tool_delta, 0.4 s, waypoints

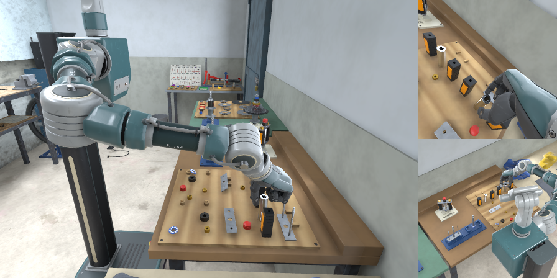R 145 375 504, -7 98 19, 93 0 36, 18, tips 15 24 124, 15 70 126, 6 44 74, -10 40 66, -22 39 60. Base. Camera 440, 0 38 92, 100 -1 0

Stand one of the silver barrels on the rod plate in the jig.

R499500504500500500494t500506500i500494500m500500500r500500499l501500500 B499499500
